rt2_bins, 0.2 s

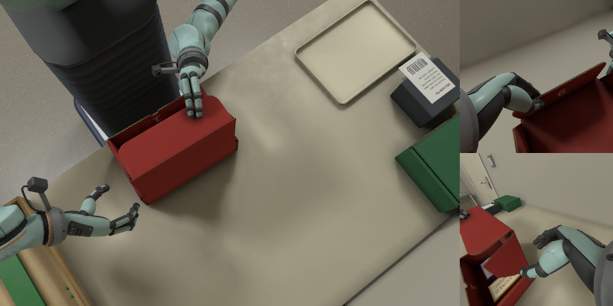R 514 -179 189, -36 67 -64, 93 34 -17, 52, tips 13 7 105, 18 73 106, 3 72 105. L 468 25 228, 86 -49 -15, -16 1 -99, 0, tips 13 -37 103, 16 -47 105, 2 -50 108. Base. Camera 747 -100 966, -23 18 -96, 60 80 1

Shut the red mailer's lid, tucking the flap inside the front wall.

0 133 135 155 99 149 115 144 128 133 127 128 125 128 128 127 128 128 128 128 128 128 128 254 129 128 127 128 128 128 128 128 128 128 128 128
